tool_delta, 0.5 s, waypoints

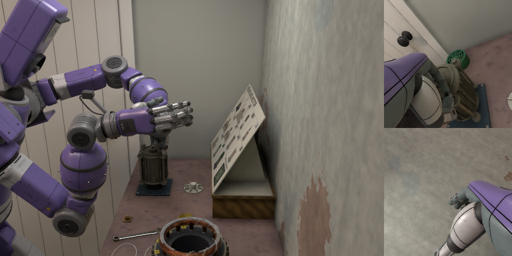R -49 258 861, 79 -17 59, 58 -10 -81, 96, tips 15 -12 123, 21 106 124, 4 106 125, -13 107 122. L -115 578 1275, -2 100 6, 37 6 -93, 2, tips 17 -34 106, 18 -57 108, 7 -44 63, -10 -43 55. Base. Camera 747, 0 35 94, 100 0 0

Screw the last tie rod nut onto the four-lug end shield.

R500500500500500500500t500500500 L500500508500500500498t501494497i501508496m500500500r500500500 B500500500
